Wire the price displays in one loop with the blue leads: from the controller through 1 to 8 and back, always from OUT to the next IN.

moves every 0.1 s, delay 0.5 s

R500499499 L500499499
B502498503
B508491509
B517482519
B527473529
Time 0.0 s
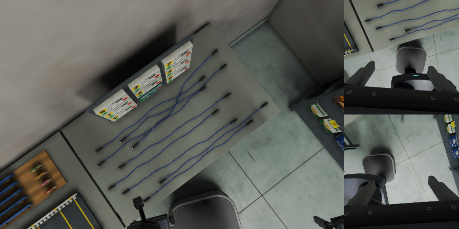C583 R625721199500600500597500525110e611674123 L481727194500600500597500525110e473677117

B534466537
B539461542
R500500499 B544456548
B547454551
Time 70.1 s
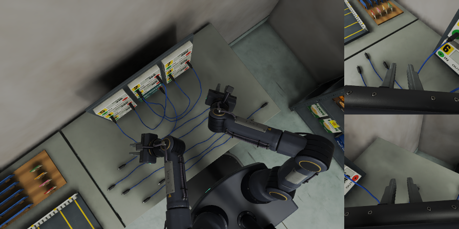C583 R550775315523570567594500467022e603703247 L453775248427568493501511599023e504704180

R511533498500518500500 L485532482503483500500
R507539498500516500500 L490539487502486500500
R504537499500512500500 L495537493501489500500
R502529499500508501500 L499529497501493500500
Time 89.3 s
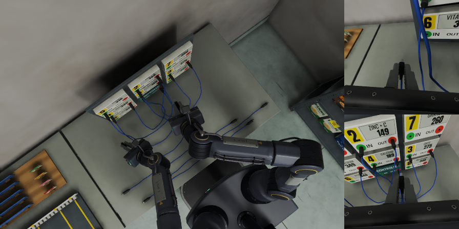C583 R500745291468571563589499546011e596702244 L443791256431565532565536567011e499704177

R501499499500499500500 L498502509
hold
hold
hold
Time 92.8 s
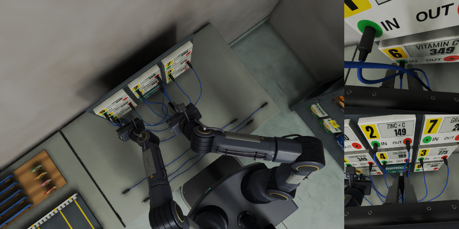C583 R496746291458571557580499559011e598703246 L435798281435565539573541554022e493716196

R496494493 L518482472503500497500
R490489487 L514483461505500494500
R484486482 L506488454507501491500
R473487479499500501500 L496492450508501488500
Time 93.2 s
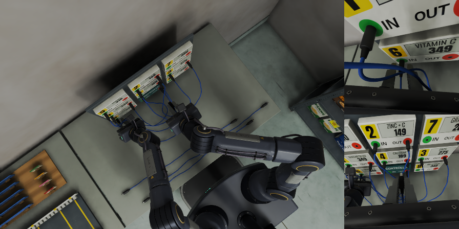C583 R495746291458571557580499559011e598703246 L436797280435565539573541554022e493715196

R465491479 L490495451509500487500
R458498483 L485499457509500487500
R455502488 L482499463509500487500
R457506499 L484499471507500490500
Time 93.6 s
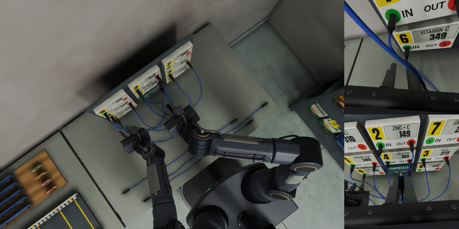C583 R493743288458571557580499559011e596703246 L442791267439567543576533556022e496708183

R464507509 L490498481505500494500
R472509518 L496499490
R478509521 L498499495501500498500
R485507519
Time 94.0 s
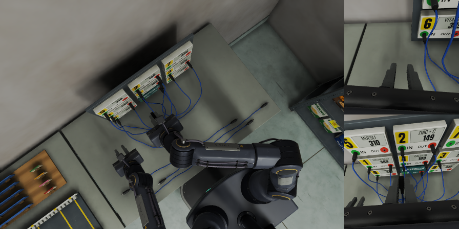C583 R477740280458571556581500559011e582706244 L438789248452571552580511558022e494703162

R491505514
R497502507
hold
hold
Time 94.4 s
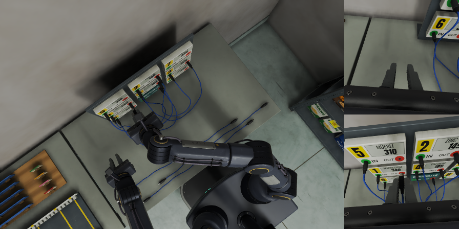C583 R462744284458571556581500559011e565714244 L433789241458571557581501559022e492704151

hold
hold
hold
R502498500
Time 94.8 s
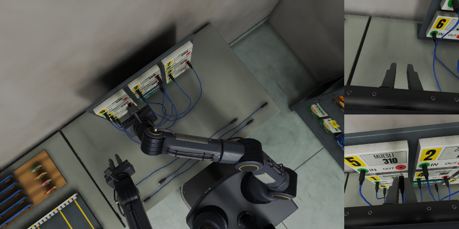C583 R458746289458571557580500559011e559720245 L433789241458571557581500559022e491705151

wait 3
R499503503
R496507507
R495506508
R496502507
R497499507
R496499508
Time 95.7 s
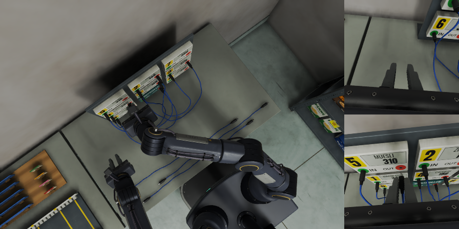C583 R458746290458571557580501559011e559719245 L433789241458571557581500559022e491705151

R495499509
R494499512
R494499511
hold
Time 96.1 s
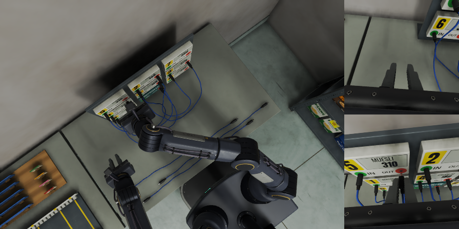C583 R455748292458571557580500559011e556722246 L433789241458571557581500559022e491705151

hold
hold
hold
R500499502501500501500
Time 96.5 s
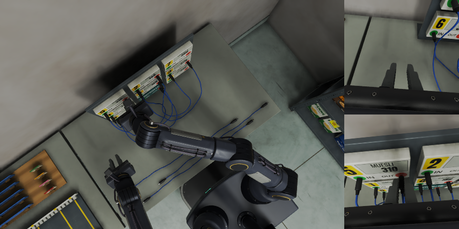C583 R454748294459572555581500559011e552727246 L433789240458571557581500559022e491705151

R503499498501500500500
R504499498500500500500
hold
R503499498
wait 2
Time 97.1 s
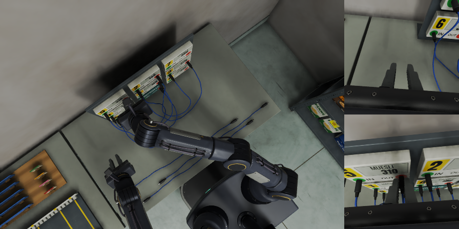C583 R453748295459572556581500559011e551727246 L433789241458571557581500559022e491705151

R503499498500500500511
hold
hold
hold
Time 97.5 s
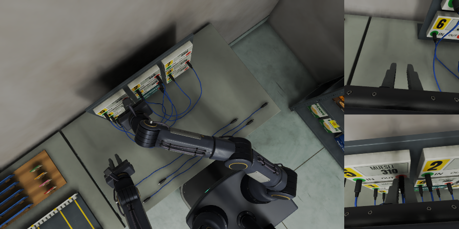C583 R453748295459572556580500559011e552726246 L432789241458571557581500559022e491705151

R503498498
R505495495
R510490489501501500500e509491500
R521485481501504501500e520480497 L501498499500497500500
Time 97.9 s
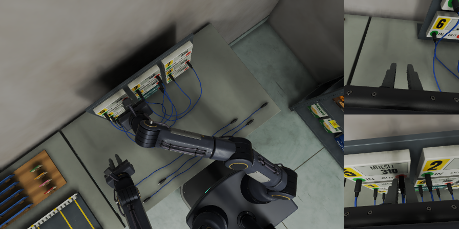C583 R454748295459572556580500559020e552726246 L433789241458571557581500559022e491705151

R532485476501508501500e529473492 L500497498500493500500
R543491475501513501500e532471488 L500496498500488500500
R548501478501517500500 L499495496500484501500
R550508484500519500500 L499495493500482501500
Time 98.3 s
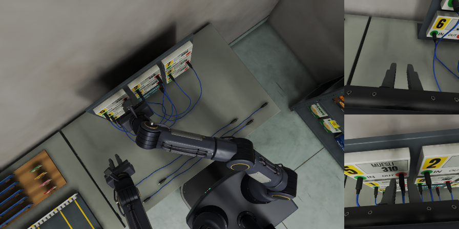C583 R455747293459572556581500559022e553725246 L433789241458571557581500559022e491705151

R552512487499520500500 L500494490500481500500
R552515492499520500500 L502495486500481500500
R552518495500520499500 L504496483501482500500
R552520499500520499500 L506497481501482500500
